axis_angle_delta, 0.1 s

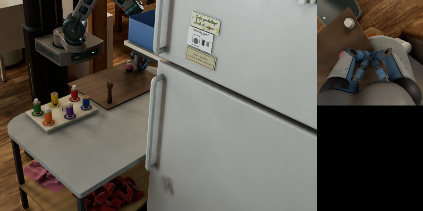R 450 205 28, 0 0 -100, 96 28 0, 10, tips 0 -14 157, 14 0 157, 0 15 157, -15 0 157. Camera 1808 -1103 988, -57 62 -54, 70 71 7

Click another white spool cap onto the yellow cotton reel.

position: 0.0 -0.1 0.7; gripper: 0.0; thumb: 0.0 0.6 -0.3; index: -1.0 0.0 -0.5; middle: 0.0 -1.1 -0.6; ring: 1.0 0.0 -0.6
